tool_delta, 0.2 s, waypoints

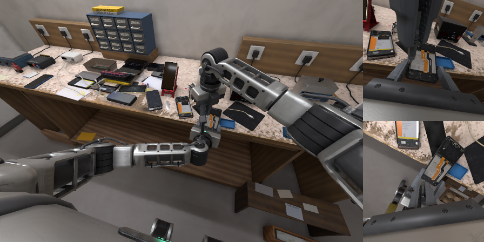R 94 388 388, 0 100 0, 91 0 42, 11. L 124 470 391, 34 37 86, 93 0 -36, 74. Camera 509, 0 75 66, 100 0 0

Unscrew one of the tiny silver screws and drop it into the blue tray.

R502501502500500604489 L501499499500500500490
